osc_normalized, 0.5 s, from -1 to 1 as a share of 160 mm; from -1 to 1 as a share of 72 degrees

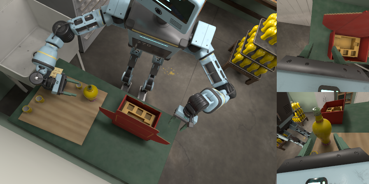R 510 -346 146, -22 90 -37, 97 23 0, 70. L 550 272 253, 42 -10 -90, -24 -97 0, 62. Base. Camera 820 -19 1137, -40 4 -92, -30 94 17

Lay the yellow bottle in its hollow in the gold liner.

[-0.073, 0.246, -0.095, -0.007, -0.006, 0.000, -1.00, 0.000, 0.000, 0.000, 0.000, 0.000, 0.000, -0.14, 0.000, 0.000, 0.000]
